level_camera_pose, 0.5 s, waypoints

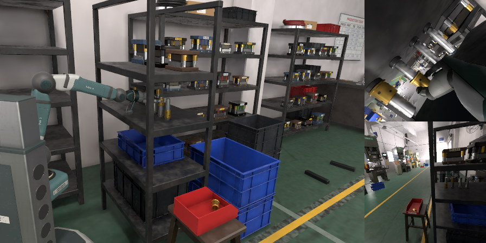R -112 309 1450, 99 11 -2, 2 2 100, 12, tips 17 33 124, 17 75 125, 6 44 66. Camera 1307, 1 28 96, 100 -5 0
R472577613599511498502502600012t500500500i500500500m500500500

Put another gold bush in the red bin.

R472573612599511498502502600000t503524490i502476494m500501498
